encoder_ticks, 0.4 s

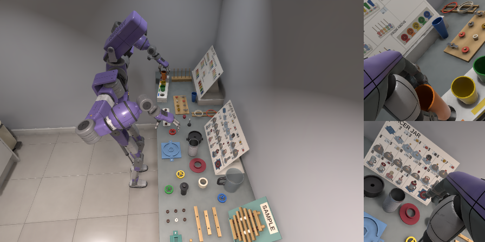R joints 110 110 -83 134 -95 73 -155, 292 -390 1193, 0 0 -100, 100 0 0, 96, tips 15 -12 123, 21 106 124, 4 106 125, -13 107 122. L joints 59 106 -83 118 94 -22 -14, 298 420 1004, 0 0 -100, -94 34 0, 35, tips 15 -20 124, 24 -69 125, 6 -69 126, -10 -43 56. Torso joints 540. Base. Camera 267 -1187 2070, 9 69 -72, 100 -9 4
3301,3295,1107,3569,967,2884,288,96,15,-12,123,21,106,124,4,106,125,-13,107,122,2719,3255,1101,3388,3123,1800,1892,35,15,-20,124,24,-69,125,6,-69,126,-10,-43,56,540,0,0,2048

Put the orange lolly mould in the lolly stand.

3301,3296,1108,3569,967,2884,288,96,15,-12,123,21,106,124,4,106,125,-13,107,122,2683,3210,1068,3357,3044,1861,1944,20,15,-36,121,23,-61,123,6,-61,123,-10,-43,55,540,0,0,2048
